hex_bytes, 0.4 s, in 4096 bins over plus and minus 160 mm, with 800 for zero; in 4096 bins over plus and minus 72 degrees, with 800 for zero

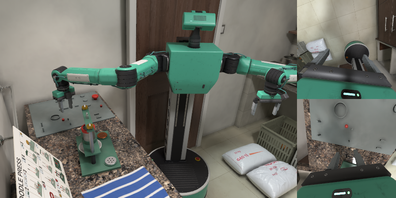R -443 678 1118, 0 100 0, 60 0 80, 46. L 640 625 1045, 0 100 0, -100 0 -7, 110. Base. Camera 814, 2 47 88, 100 -3 0

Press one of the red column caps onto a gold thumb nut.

A66850A467FB7FE653950800800800800800800000800800800
